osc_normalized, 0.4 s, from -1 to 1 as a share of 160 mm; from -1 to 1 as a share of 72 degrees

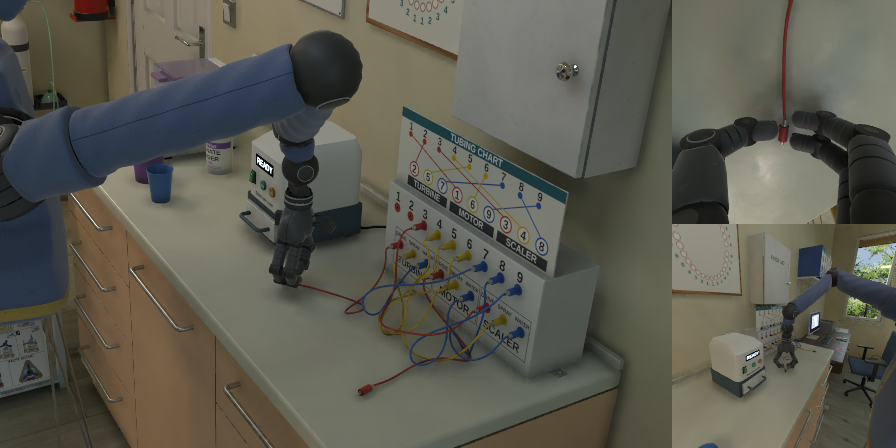R 645 -78 921, -1 1 -100, -67 -74 0, 13, tips 0 -18 157, 15 18 159, -15 18 159. Base. Camera 79 -1747 1909, 33 84 -44, 94 -34 5

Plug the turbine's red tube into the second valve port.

[0.009, 0.001, -0.089, -0.002, -0.002, -0.005, 0.76, 0.000, 0.000, 0.000, 0.000, 0.000, 0.000, 0.000, 0.000, 0.000, 0.000, 0.000, 0.000]
